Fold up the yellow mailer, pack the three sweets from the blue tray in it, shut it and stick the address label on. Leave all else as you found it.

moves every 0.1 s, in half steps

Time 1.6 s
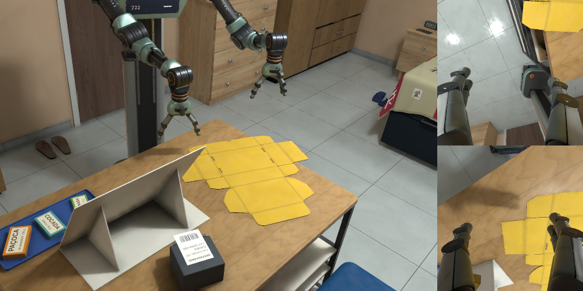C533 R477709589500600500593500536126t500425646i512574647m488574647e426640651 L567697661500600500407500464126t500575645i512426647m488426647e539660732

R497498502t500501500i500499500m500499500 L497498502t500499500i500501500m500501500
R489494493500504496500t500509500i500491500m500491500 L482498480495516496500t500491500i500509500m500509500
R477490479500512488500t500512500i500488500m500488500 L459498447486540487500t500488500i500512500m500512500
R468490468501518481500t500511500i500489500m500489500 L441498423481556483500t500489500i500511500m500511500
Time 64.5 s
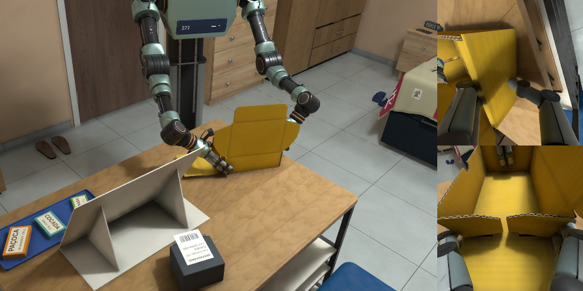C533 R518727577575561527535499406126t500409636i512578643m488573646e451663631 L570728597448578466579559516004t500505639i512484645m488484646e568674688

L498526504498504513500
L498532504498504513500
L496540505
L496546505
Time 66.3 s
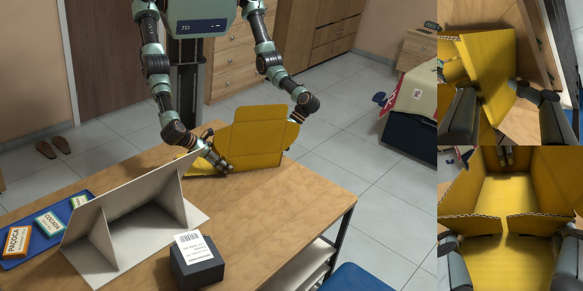C533 R518727577575561527535498406126t500409636i512577643m488573646e451663631 L570728597448578465579559515004t500504639i512483645m488484646e568674688

L497552506
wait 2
L497542506
L497530506
L497520506
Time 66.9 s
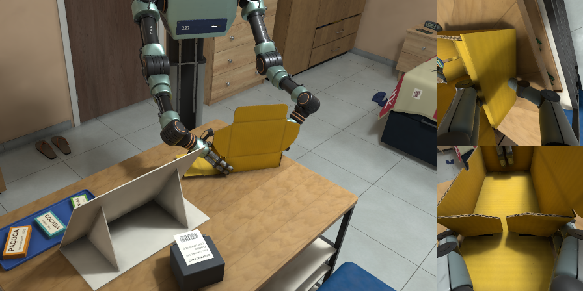C533 R518727577575561527535499406126t500409636i512577644m488573646e451664631 L570728597448578466579559516004t500505639i512483645m488484646e568675688

L497510506
R499506498 L497500506
L497492506
L497492506
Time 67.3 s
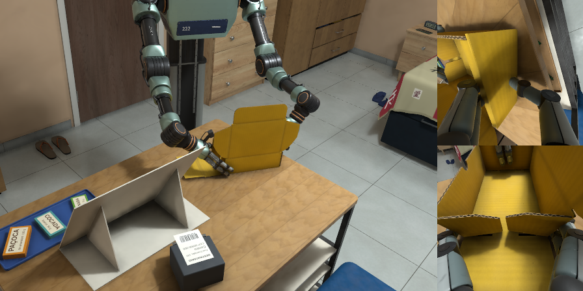C533 R518728576575561527535499406126t500408635i512577644m488573646e451664631 L570727597449579467580558517004t500506640i512485645m488486646e567676689

hold
Lt500476487i500524489m500525488
L497494506
Lt500481490i500518492m500519491
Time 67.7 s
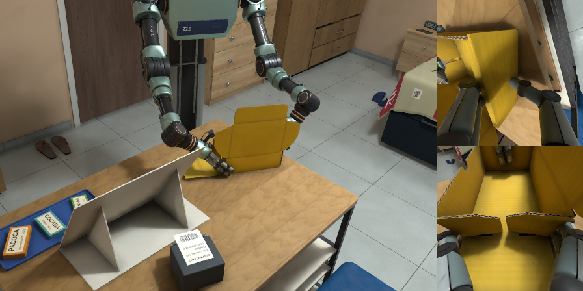C533 R518728576574561528536499407126t500408635i512576644m488573646e451664631 L570727597449579467580558517004t500507641i512486646m488487646e567676689

Lt500493497i500506498m500507498
Lt500501500i500499500m500499500
Lt500502500i500498500m500498500
Lt500503501i500497500m500497500
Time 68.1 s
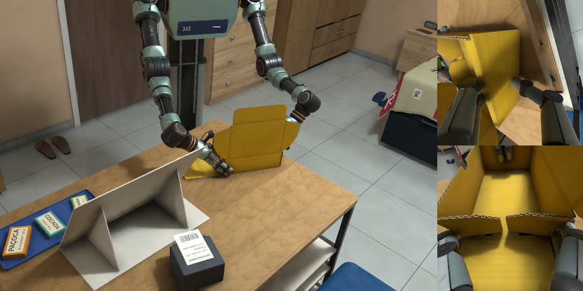C533 R518729576574561527536499407126t500408635i512576644m488573646e451664631 L569727597446578467578561516011t500511641i512482646m488483647e567676689

Lt500503500i500497499m500497499
L500498504t500511503i500494500m500493499
Lt500515504i500494500m500493499
Lt500513504i500495500m500493499
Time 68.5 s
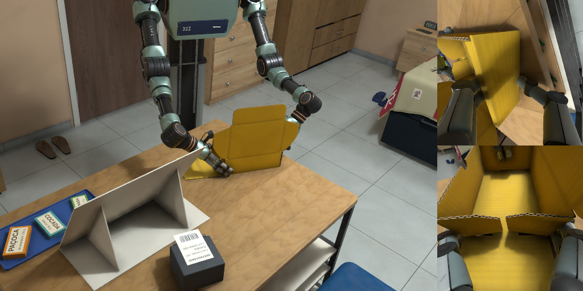C533 R518729576574561527535499407126t500408635i512576644m488573646e451664631 L569726597444576466577563515030t500522644i512475647m488476647e568676690

Lt500506502i500497500
Lt500501501
Lm500501500
L497498502501500497500i500501499m500503500
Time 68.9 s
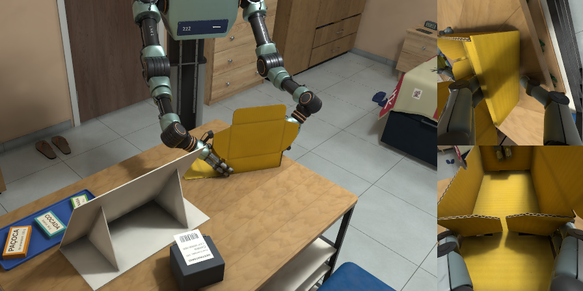C533 R518729576574561527535499406126t500408635i512576644m488573646e451664631 L569726597444576466576563515035t500525646i512472647m488473646e568676690

L490492499504498486500i500502500m500503501
L483486498509496474500i500503500m500503501
L479482496512494468500i500503500
L479484496513494470500
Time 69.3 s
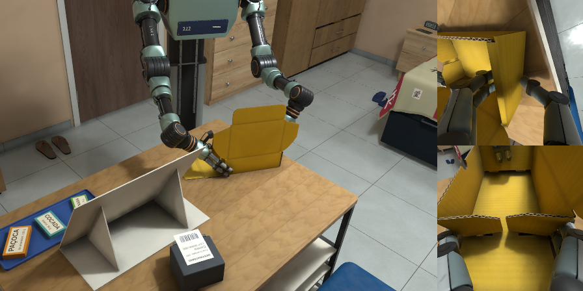C533 R518729576574561527535499406126t500408635i512576644m488573646e451664631 L567724596461587470586546521033t500525646i512474647m488476647e562677689

L487488498507496480500
hold
Lt500498499
Li500502500
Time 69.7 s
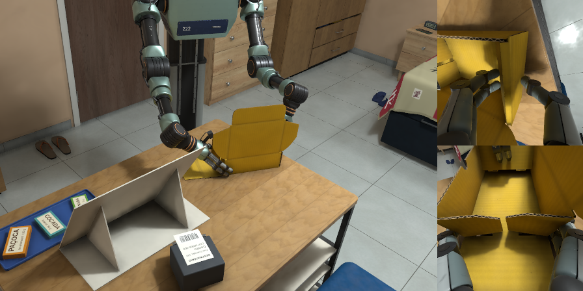C533 R518729576575561527535499406126t500408635i512576644m488573646e451664631 L566723596466590472589540523034t500527646i512475647m488476647e558678688

hold
Lt500497499
L498502501502500495500t500499500i500501500m500506500
L500508500504498486500i500499500
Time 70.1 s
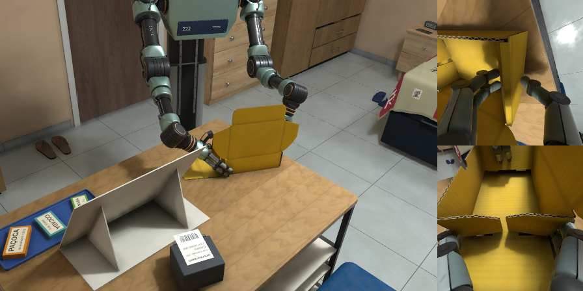C533 R518729576575561527535499406126t500408635i512576644m488573646e451664631 L566724596469591472590538523032t500526646i512475647m488478647e557678687

L500512500507498480500m500506500
L502516499508498477500t500493498i500506499m500505498
L504514500506498485500t500480492i500516495m500515494
L505508502t500469485i500525490m500523489
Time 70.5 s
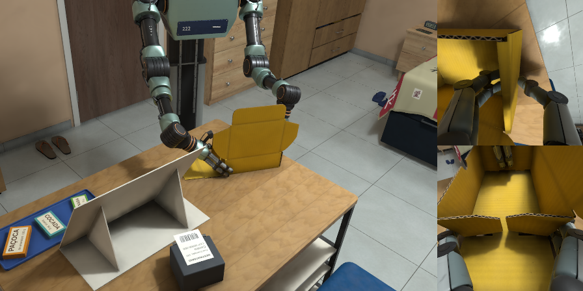C533 R518729576575561527535499406126t500408635i512576644m488573646e451664631 L567727596481595476593525526016t500518643i512484645m488485645e553677686

L506504503498500501500t500471485i500523490m500523489
L505500504498502504500t500476488i500517494m500519492
L503498505
L501496502499500503500m500518492
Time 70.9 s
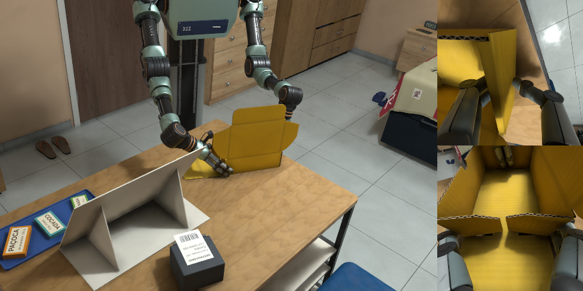C533 R518729576575561527535499406126t500408635i512576644m488573646e451664631 L568728596479595476593527525004t500511641i512490643m488491643e554677686

Lt500478489i500517493m500519492
Lt500477488m500520491
hold
L500498504498502508500t500476487i500518492m500521490
L503498505493504520500
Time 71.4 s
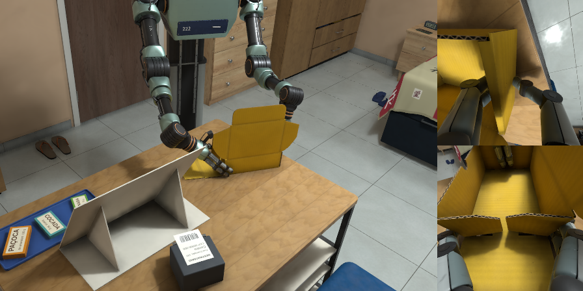C533 R518729576575561527535499406126t500408635i512576644m488573646e451664631 L568728596478594475593528525003t500511642i512490644m488491644e555677686

L506498506489506529500
L507498505489506534500i500520490m500522489
L507498505489506534500
L507498505486506533500i500522488m500524487
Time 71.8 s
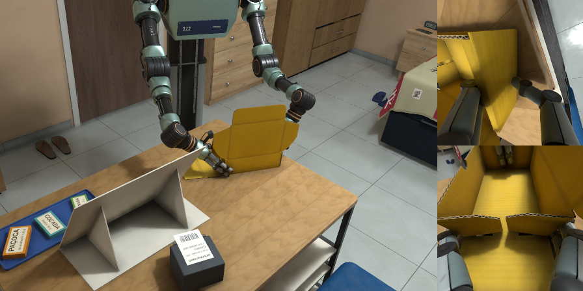C533 R518729576574561527535499406126t500408635i512576644m488573646e451664631 L569728597455584470584551518004t500510642i512488645m488489646e564676688

L505500504490504526500
L502506503
L500512504t500478489
L500518504
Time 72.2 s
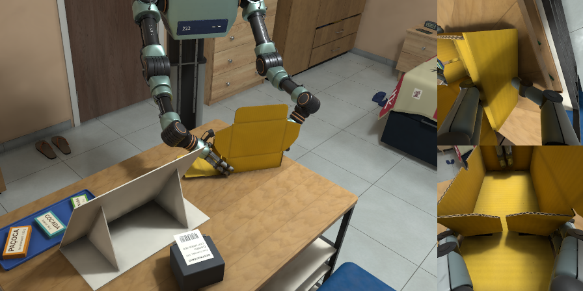C533 R518728577575561527535499406126t500409635i512576644m488573646e451664631 L570728597448579468580558516004t500510641i512488645m488489646e567674688

L500524504
L500530504t500477487i500521489m500523487
L500536504
L500542504
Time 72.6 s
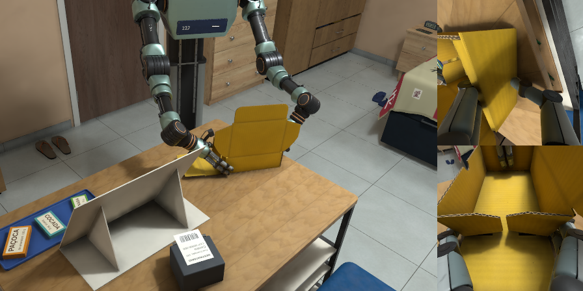C533 R518727577575561527535498406126t500409636i512576644m488573646e451663631 L570729596448579467580559515004t500508640i512487644m488488645e568673687

L498546505
L498552505
L498554505
hold
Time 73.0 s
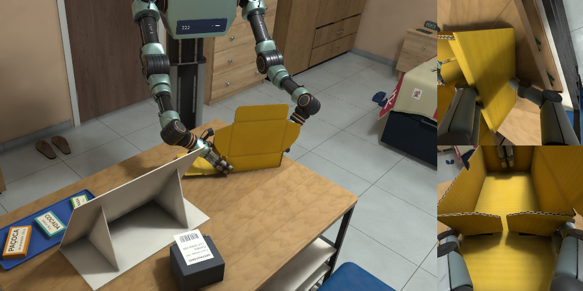C533 R518727577575561527535498406126t500409636i512576644m488573646e451663631 L570729596448579467579559515004t500507639i512485644m488486645e568672686

Lt500481491i500524491m500526489
L497552506
hold
L497542506499502510500
L497524506498502513500
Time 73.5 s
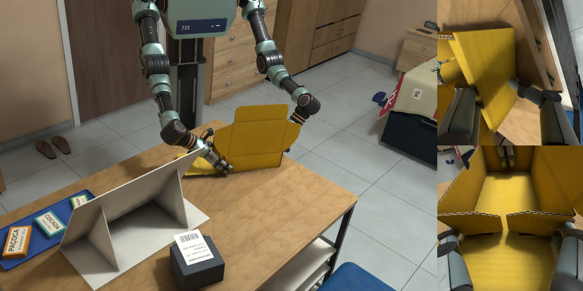C533 R518727577575561527535498406126t500409636i512576644m488573646e451663631 L570729596448579467579559515004t500506639i512484644m488486645e569672686

L497520506498504513500
L497528506
Ri500490504 L497536506
L497542506
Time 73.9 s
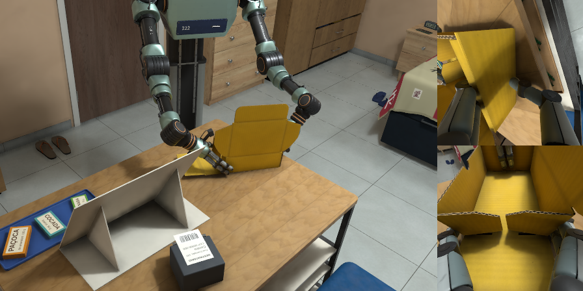C533 R518727577575561527535498406126t500409636i512575644m488572646e451664631 L570729596447578467579559514004t500507639i512485644m488486645e569673686

L497546506498502513500
hold
hold
L497532506499502510500
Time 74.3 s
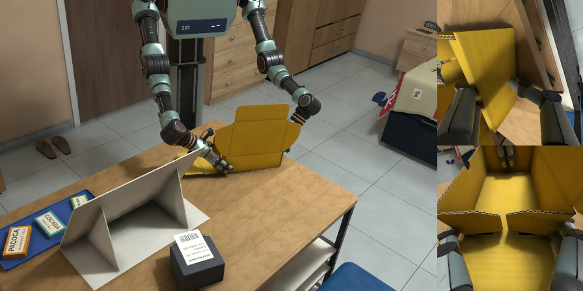C533 R518727577575561527535498406126t500409636i512576644m488573646e451663631 L570729596447578467579560515004t500507639i512484644m488486645e569672686

L494522506
L494526506
L494532506
L494538506
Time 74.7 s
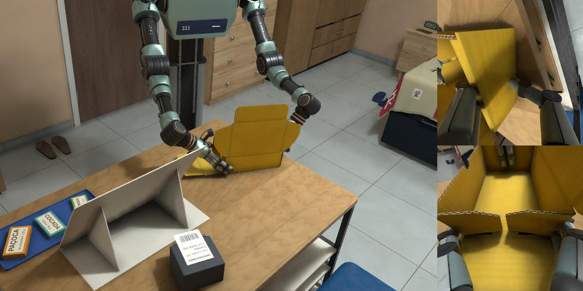C533 R518727577575561527535498406126t500409636i512576644m488573646e451664631 L570729596448578467579559515004t500507639i512485644m488486645e568673686

L494544506
L494548506
L494554506
hold
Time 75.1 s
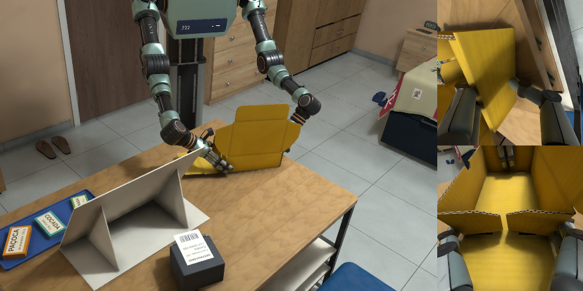C533 R518726577575561527535498406126t500410636i512576644m488573646e451663630 L570729596447578467579560515004t500506639i512484644m488486645e569672686

hold
hold
L495542507
L495530507
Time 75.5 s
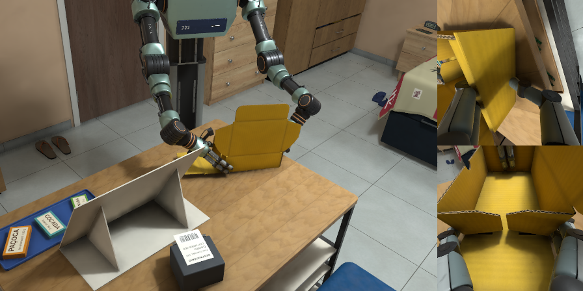C533 R518727577575561527535498406126t500410636i512576644m488573646e451663631 L570729596447578467579560515004t500507639i512485644m488486645e569672686

L495520507
L494510506
L494498506
L495490507497502511500
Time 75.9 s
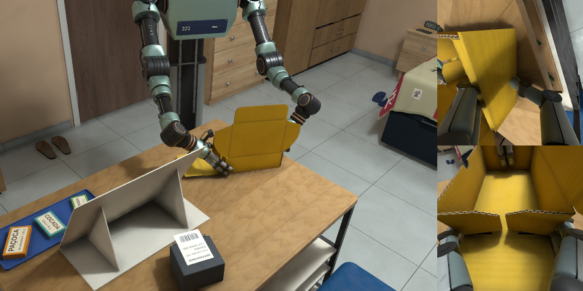C533 R518728577575561527535499406126t500409636i512576644m488572646e451664631 L570729596448579468579559515004t500508640i512486644m488487645e568674687

L495490507t500478488
hold
hold
hold
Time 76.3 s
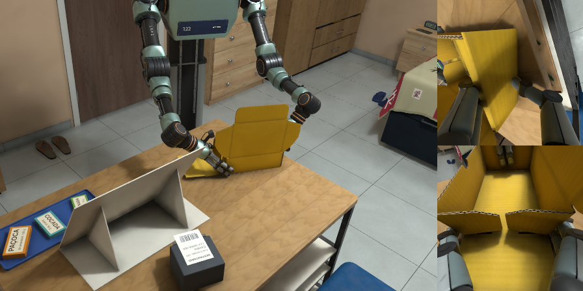C533 R518728576574561528536499407126t500409636i512575645m488572646e451664631 L570728597448579468579559516004t500509641i512488645m488489646e567675688

Lt500482491i500516493m500517492
Lt500494497i500505498m500506498
Lt500501500i500499500m500499500
Lt500502500i500498500m500498500
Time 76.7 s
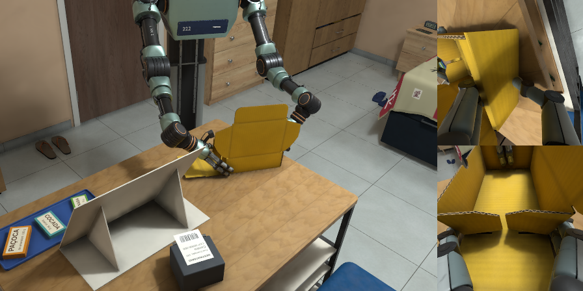C533 R518728576574561528536499407126t500409636i512575645m488572646e451664631 L570728596447578468579560515007t500512641i512487645m488488646e568675688

Lt500502500i500496500m500497500
Lt500501500i500496500m500497500
Lt500508502i500493500m500490499
Lt500512504i500492501m500490500
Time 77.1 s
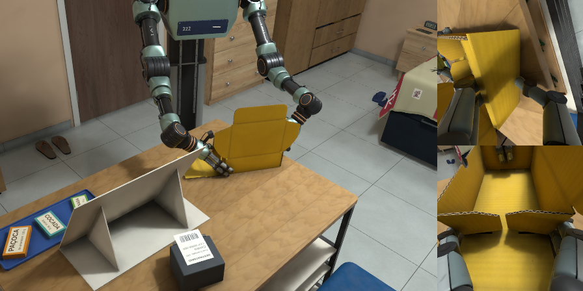C533 R518729576574561528536499407126t500409636i512575645m488572646e451664631 L569727597444576467577563514021t500518642i512479646m488480646e569674688

Lt500514504i500493501m500490500
Lt500506502i500495501m500496500
Lm500501500
Ri500492503 Lt500504502
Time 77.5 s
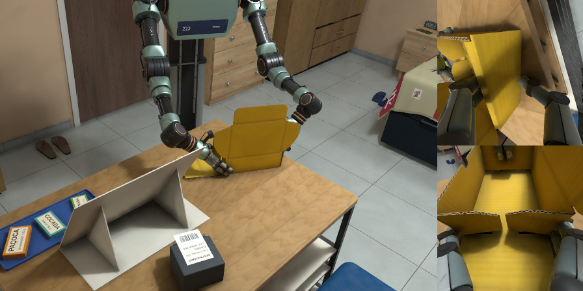C533 R518729576574561527535499406126t500409636i512575645m488572646e451664631 L569727597443576467576563514033t500523644i512472647m488474646e569674688

L501502502501500497500i500501500
L496496500504500491500t500505502i500502500
L491490500506498483500m500503500
L488488500506496478500t500504501i500503500
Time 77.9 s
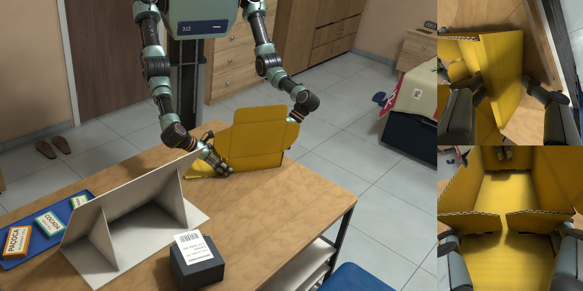C533 R518729576574561528535499406126t500409636i512576644m488572646e451664631 L568726596451581469581556516036t500527646i512473647m488475647e566675688

Rt500514507 L486486499508496477500t500501500
L487484498508496477500t500498500m500502500
L488484500506496478500t500498499m500501500
L491490500504496486500t500497499i500502499m500499500
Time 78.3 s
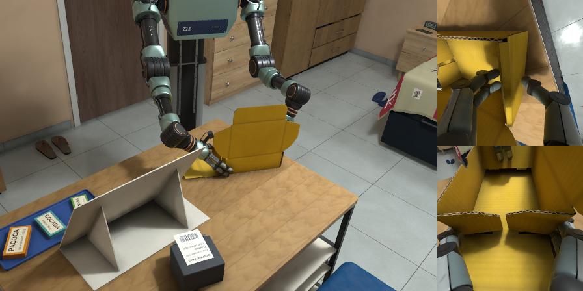C533 R518729576574561527535499406126t500410636i512576644m488573646e451664631 L566723596465589472589541521035t500528646i512475647m488477647e559677687

Ri500490504 Lt500496499m500499500
hold
Rt500515508i500489504m500490503 Lt500495499
Lt500497499m500505500
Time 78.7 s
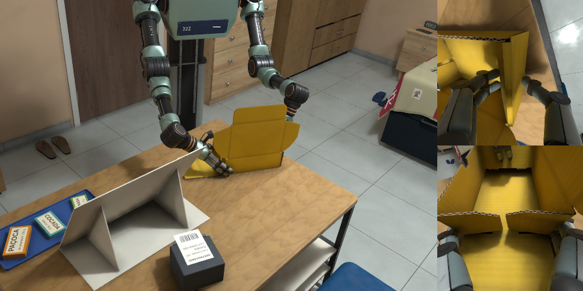C533 R518729576574561527535499406126t500409636i512576644m488573646e451664631 L566723596466590472589540522035t500528646i512475646m488476647e558677687

L500498500502500492500t500498499i500500501
L500500500506500483500m500505500
Rt500513507i500492503m500491503 L499502498508500477500t500492498i500504499m500504499
Rt500512507i500494503m500492503 L499502498507500480500t500479493i500515495m500513495
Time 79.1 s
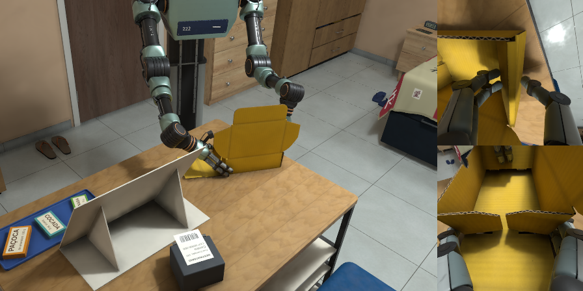C533 R518729576575561527535499406126t500410636i512576644m488573646e451664631 L567724595478594476593528523029t500525645i512477647m488480647e555676685

Rt500511506i500496502m500493503 L504502500503500489500t500468486i500524491m500522491
Ri500497502 L506502503499500498500t500468484i500523490m500523489
Rt500510506i500496502m500493502 L505502504498500504500t500473486i500518493m500520491
Rt500514507i500490504m500490503 L502502503498502505500t500478489m500518493
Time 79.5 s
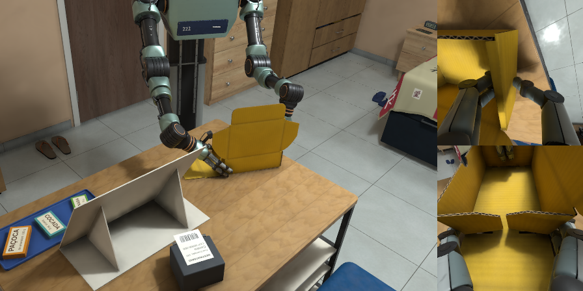C533 R517729576574561527535499406126t500410636i512578644m488574646e450664631 L569725595480595476594526524004t500511641i512490642m488491643e554676685

Rt500515507i500487504m500489503 L499500503
Rt500517508i500485505m500487503 Lt500478489i500516494m500519492
L498496501t500477488m500520491
Ri500488505m500487503 Lt500476487i500517493m500520490
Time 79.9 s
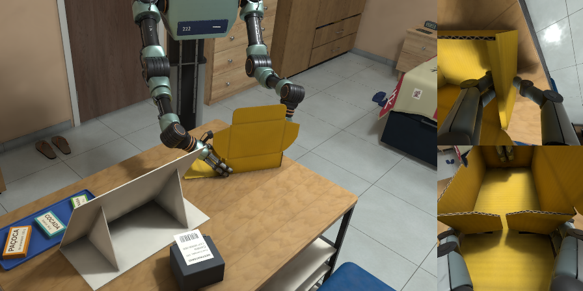C533 R518729576575561527535499406126t500410636i512575644m488573646e451664631 L569725596478595476594527523003t500512642i512491644m488492644e555676685

Rt500516508 L499496503498500504500
L502498503494502515500
L505498504492504527500
L507498505491506533500t500475486i500518491m500521489
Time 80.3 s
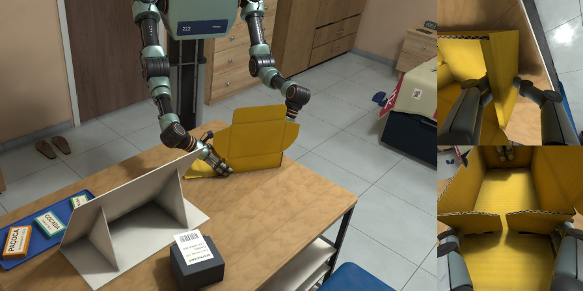C533 R518729576575561527535499406126t500410636i512576644m488572646e451664631 L569725596466590474590540520004t500511642i512490645m488491645e559676686

Rt500515508i500488504m500489503 L507496505489506534500
L507496505487506535500
L506498506488506532500t500477488i500521489m500524487
Rt500514507i500493503m500492502 L505502504493502520500
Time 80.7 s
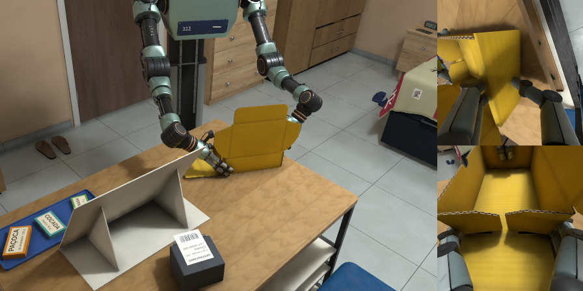C533 R518728576575561527535499406126t500409636i512574645m488572646e451664631 L570726596446578469579560513004t500510642i512488646m488489646e568674687

Rt500513507i500497502m500493502 L501506502
Rt500512507i500499501m500494502 L498508504
Rt500511506i500499501m500494502 L498516504t500479489i500523487m500526485
Rt500512506i500495502m500492502 L498522504
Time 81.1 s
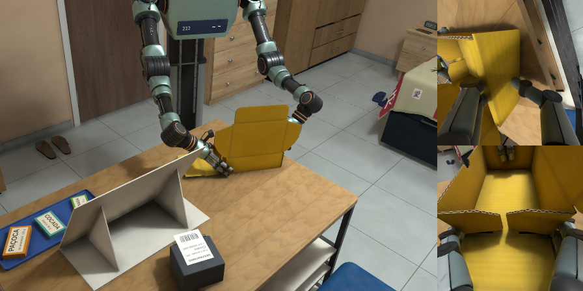C533 R518728577575561527535499406126t500410637i512578644m488573645e451664631 L571726596446578468579560513004t500509641i512488645m488489646e569673686

Rt500516508i500490504m500488504 L498528504
Rt500517508i500487505m500486504 L498532504t500477487i500522489m500524487
Ri500486505 L498538504
Rt500516508 L498544504
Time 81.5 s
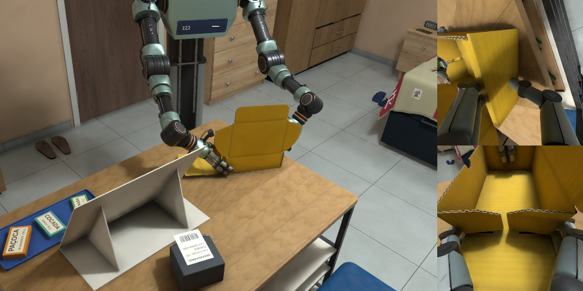C533 R518728577575561527535499406126t500411637i512577644m488574645e451663631 L571727596446578468579560513004t500507639i512485645m488486646e569672685

Rt500515508m500485504 L496546505t500480490
L494546506
Rt500513507i500488505m500487504 L494544506
Rt500512506i500492503m500490503
Rt500511505i500496502m500492502
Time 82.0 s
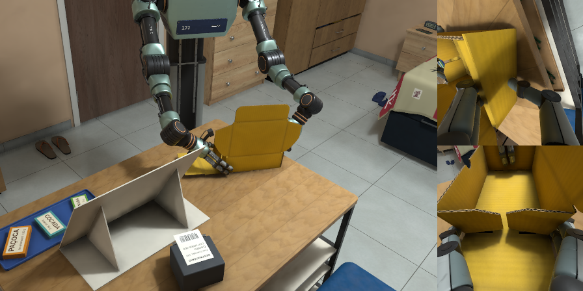C533 R518727577575561527535499406126t500411637i512577644m488573645e451663631 L571728596447578468579560513003t500505638i512484645m488485646e570671685

Rt500509505i500498501m500494502 L494540506
Ri500499501 L497530506500504509500
Rt500512506i500494503m500490503 L498522505500504512500
Rt500516508i500489504m500486504 L499526507
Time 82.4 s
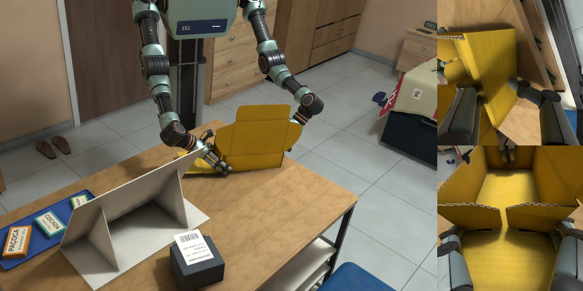C533 R517728577574561527535499407126t500412638i512576645m488572646e451663631 L571728596445577468578561512003t500505638i512484645m488485646e570671685

Rt500517508i500488504m500486504 L497534506
Rt500517508i500489504m500486503 L497540506
Rt500514507i500492503m500488502 L497546506
Rt500512507i500495503m500490502
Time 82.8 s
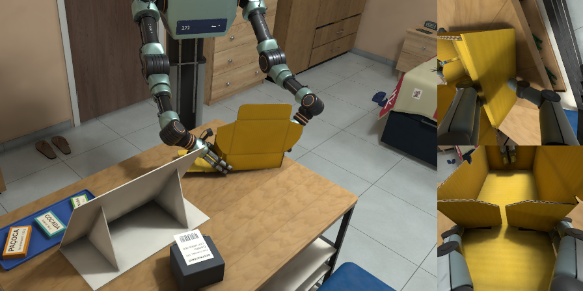C533 R517727577574561528536499407126t500413639i512574645m488571645e451662630 L572728596444576467578562511003t500504638i512483645m488484646e571670685

Rt500511506i500497502m500491502 L495546507
Rt500510505i500499501m500493502
Rt500509505i500499501
Rt500508504i500499500m500494502 L495542507
Ri500499500 L495530507
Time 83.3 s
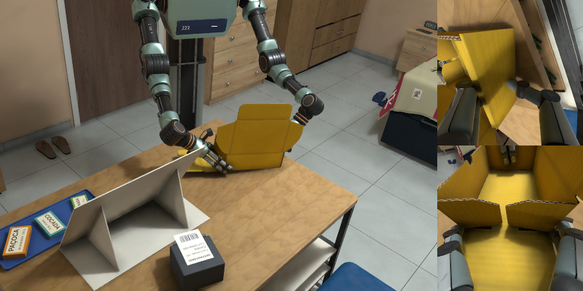C533 R517727577574561528536499407126t500413639i512577645m488572645e451662630 L572728596445577467578561512003t500503637i512483645m488484646e571670685

Rt500507504i500499500m500494502 L497520506503502505500
Ri500501500 L497524506
Ri500501500 L497530506
Rt500509504i500500501m500493502 L498536508
